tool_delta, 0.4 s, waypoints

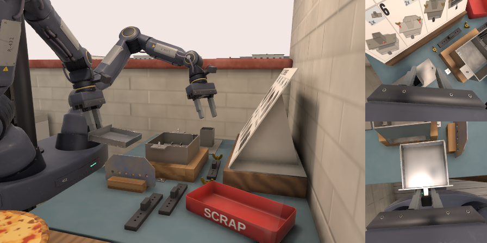R -278 194 848, 23 97 -7, -28 0 -96, 24. L 96 171 1002, 25 89 -38, -84 0 -55, 50. Camera 1154, 0 20 98, 100 -1 0

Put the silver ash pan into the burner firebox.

R504450557501500500477 L500500500
